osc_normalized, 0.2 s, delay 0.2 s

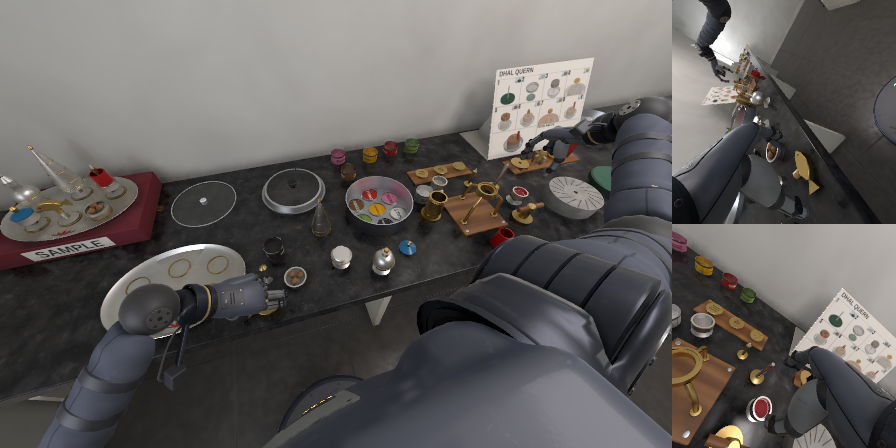R 264 -832 155, 1 1 -100, 92 -40 0, 64, tips 15 7 124, 24 86 125, 6 87 125, -10 40 66, -21 39 59. L 376 -11 55, 30 -17 -94, 38 92 -4, 92, tips 15 7 124, 23 -100 125, 6 -100 125, -10 -40 66, -22 -39 60. Base. Head -34 52. Camera 112 -42 605, 51 -35 -79, -56 -83 0

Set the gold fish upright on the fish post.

[-0.008, -0.006, -0.172, -0.001, 0.005, -0.036, -0.34, 0.000, 0.000, 0.000, 0.000, 0.000, 0.000, 0.000, 0.000, 0.000, 0.000, 0.000, 0.000, 0.000, 0.000, 0.000, 0.000, 0.000, 0.000, 0.000, 0.000, 0.000, -0.92, 0.000, 0.000, 0.000, 0.000, 0.000, 0.000, 0.000, 0.000, 0.000, 0.000, 0.000, 0.000, 0.000, 0.000, 0.000, 0.000, 0.000, 0.000, 0.000, 0.000]
